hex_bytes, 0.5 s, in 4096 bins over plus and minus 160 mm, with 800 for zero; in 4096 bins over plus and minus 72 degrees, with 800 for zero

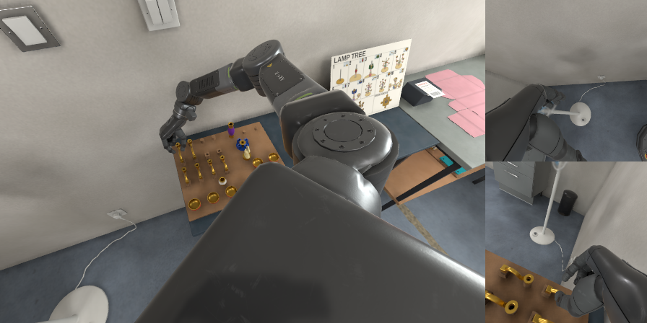R -250 615 452, 9 97 -24, -94 0 -35, 9, tips 15 29 124, 16 63 124, 6 44 74, -10 41 65, -21 39 59. L -509 160 -9, 21 97 -15, 79 -26 -56, 96, tips 15 12 123, 21 -106 124, 4 -106 125, -13 -107 122, -28 -104 102. Base. Head -55 57. Camera 701, 0 84 54, 100 0 0

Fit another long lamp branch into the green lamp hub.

83F809913800800800DCB7F47DC80D7F282380F800800800800800800800800800800800800800800800000800800800800800800800800800800800800800800800800800800800800
